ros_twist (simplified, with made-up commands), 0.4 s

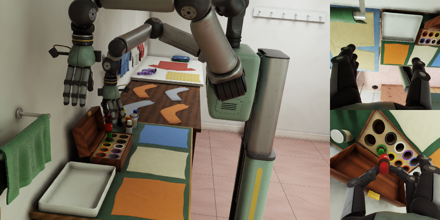R 550 -35 182, 1 1 -100, -71 71 0, 17, tips 0 -20 144, 23 78 145, 0 15 146, -23 78 145. L 522 425 423, 0 0 -100, 0 -100 0, 126, tips 0 76 145, 23 -74 147, 0 -74 147, -23 -74 147. Base. Camera 207 1389 733, 6 -94 -33, -99 -9 8

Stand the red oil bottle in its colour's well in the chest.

right_twist: {linear: {x: -0.005, y: 0.188, z: -0.001}, angular: {x: 0.00, y: 0.02, z: 0.00}}
right_gripper: {position: 0.002}
right_thumb: {thumb_x: 0.000, thumb_y: 0.000, thumb_z: 0.000}
right_index: {index_x: 0.000, index_y: 0.000, index_z: 0.000}
right_middle: {middle_x: 0.000, middle_y: 0.000, middle_z: 0.000}
right_ring: {ring_x: 0.000, ring_y: 0.000, ring_z: 0.000}
left_twist: {linear: {x: 0.000, y: 0.001, z: 0.000}, angular: {x: 0.00, y: 0.00, z: 0.00}}
left_gripper: {position: 0.126}
left_thumb: {thumb_x: 0.000, thumb_y: 0.000, thumb_z: 0.000}
left_index: {index_x: 0.000, index_y: 0.000, index_z: 0.000}
left_middle: {middle_x: 0.000, middle_y: 0.000, middle_z: 0.000}
left_ring: {ring_x: 0.000, ring_y: 0.000, ring_z: 0.000}
cmd_vel: {linear: {x: 0.000, y: 0.000}, angular: {z: 0.000}}
